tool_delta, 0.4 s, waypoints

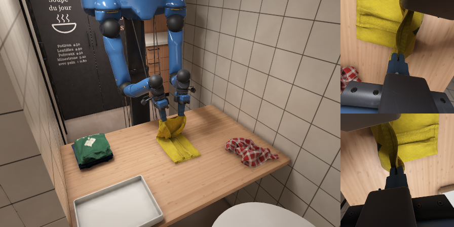R -31 652 1018, 18 98 -7, 46 -15 -87, 3. L 69 650 1071, -4 98 -18, -48 14 87, 2. Base. Camera 829, 1 52 86, 100 -1 0

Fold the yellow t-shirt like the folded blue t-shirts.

R498547525500499500497 L497453525501500500498 B500500500
